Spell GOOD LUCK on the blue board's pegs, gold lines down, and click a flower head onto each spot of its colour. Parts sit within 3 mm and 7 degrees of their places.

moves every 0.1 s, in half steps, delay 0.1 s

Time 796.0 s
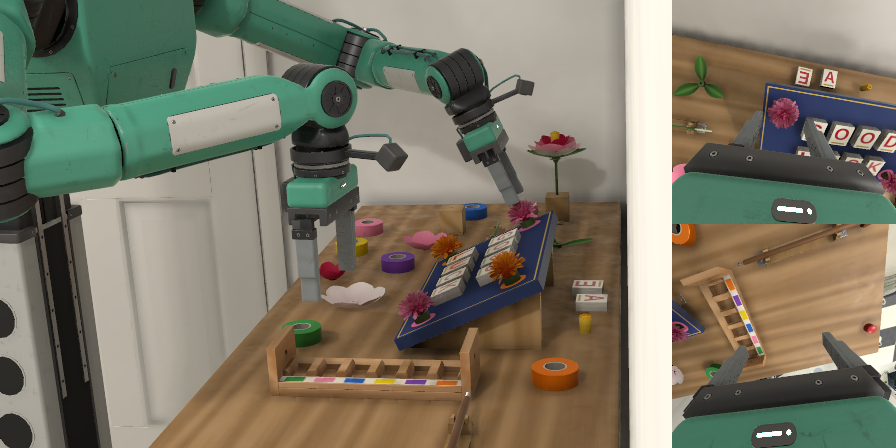C514 R490592561500600500466500406110e410540516 L564602690539591489475499403061e505551781

L497498500500500500460
L498498501500500500460
L498498501500500500462
hold
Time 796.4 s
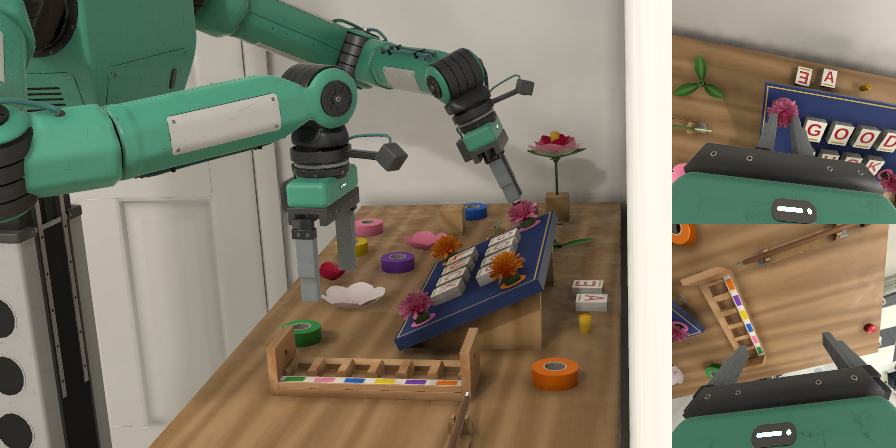C514 R490592561500600500466500406110e410540516 L564602690539591489475499403010e505551781

hold
hold
L500502500
L502506499
L502508499
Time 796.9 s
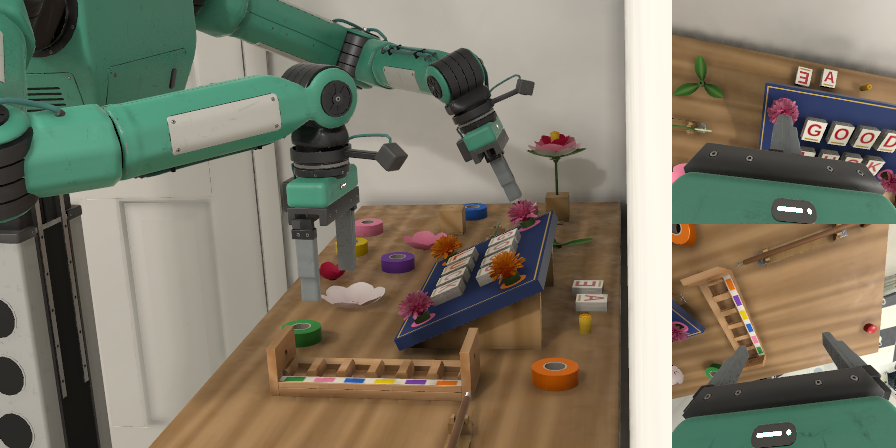C514 R490592561500600500466500406110e410540516 L564602690539591489475499403000e505551781

L503508500
L501508502
L503510500
L503512500
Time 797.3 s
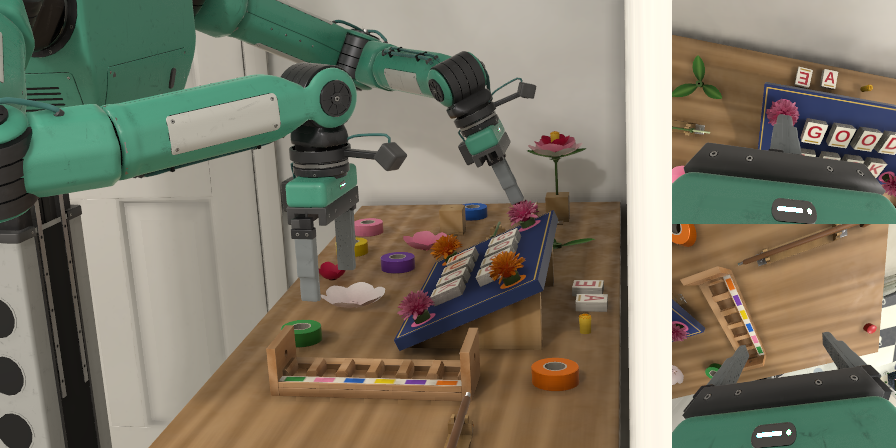C514 R490591561500600500466500406110e410540516 L565603689539591489475499403000e505552780

L503510500500500500500
hold
hold
L495494503
L486474505500500500540e503484510
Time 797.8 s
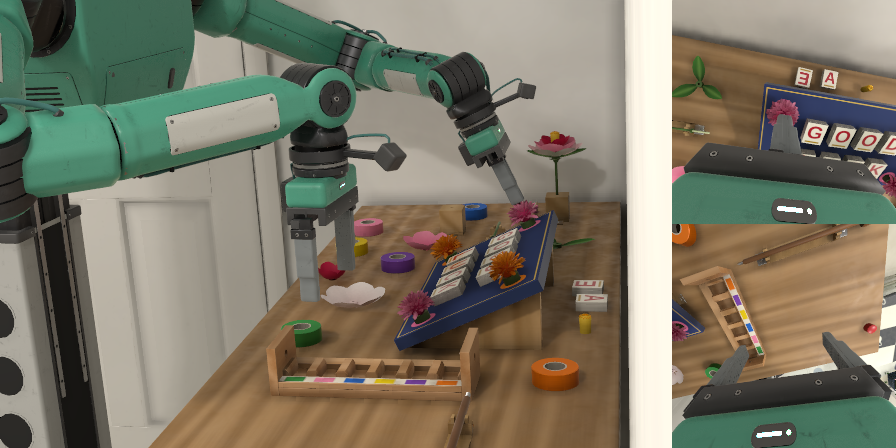C514 R490592561500600500466500406110e411541516 L565604689540591489475500403000e505552780

L467434509500500500540
L449402514500500500540
L435390519500500500540
L432398519500500500540
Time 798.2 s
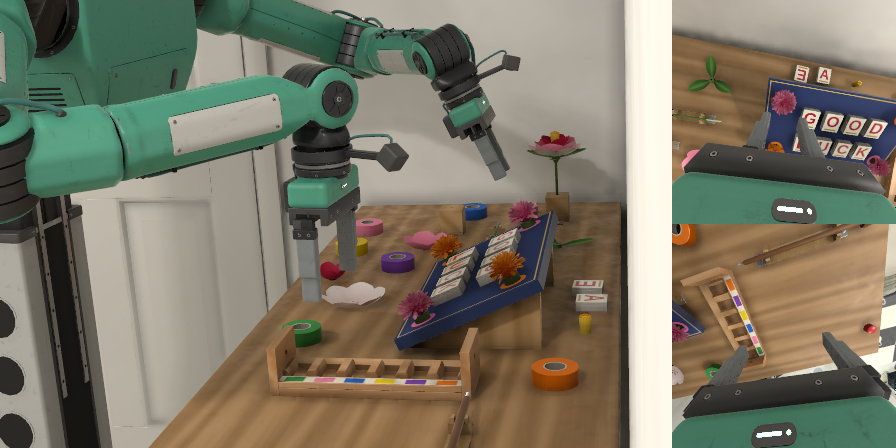C514 R490592561500600500466500406110e410541516 L558590692539591489475500403050e505547784

L446426514500500500531
L467454509
L483476504
hold
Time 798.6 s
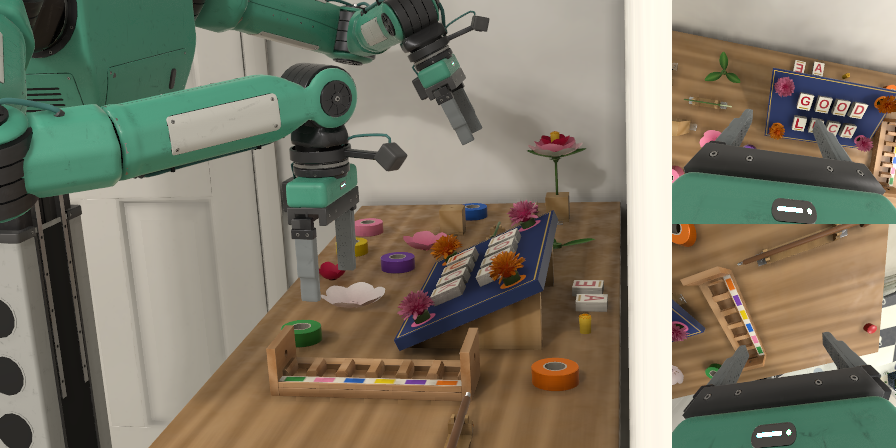C514 R490592561500600500466500406110e410541516 L548576694540591489475500403090e503541789

hold
hold
hold
hold
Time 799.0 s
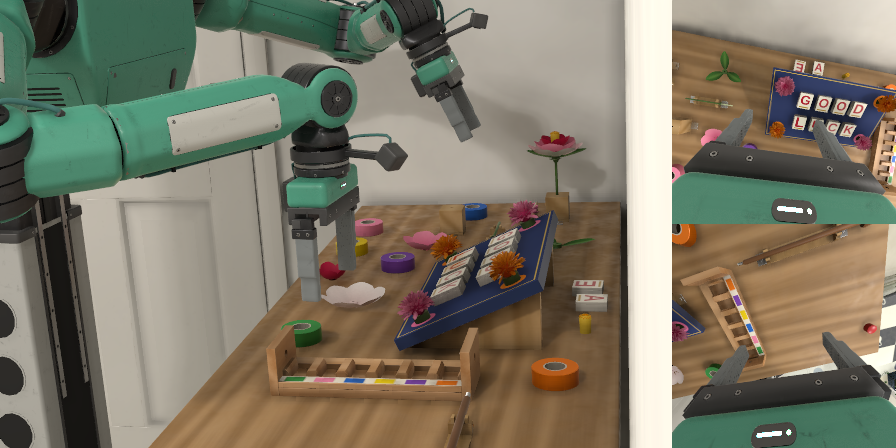C514 R490592561500600500466500406110e410541516 L548575694540591489475500403090e503541789

hold
hold
hold
hold
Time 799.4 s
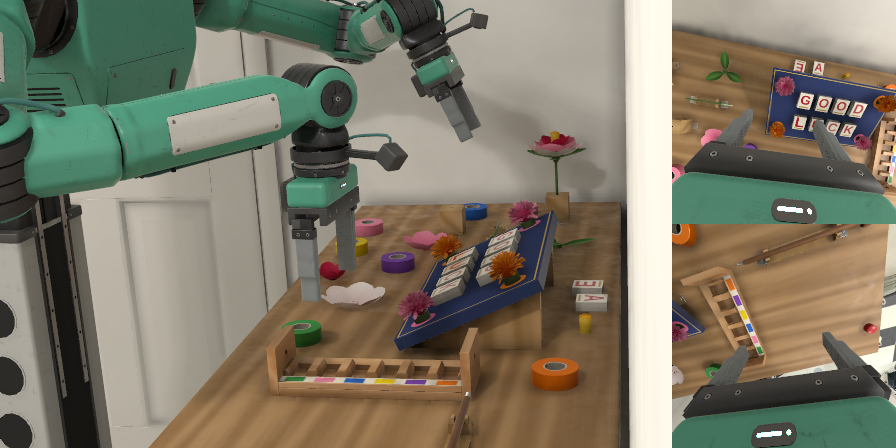C514 R490592561500600500466500406110e410541516 L548575694540591489475500403090e503541789

done
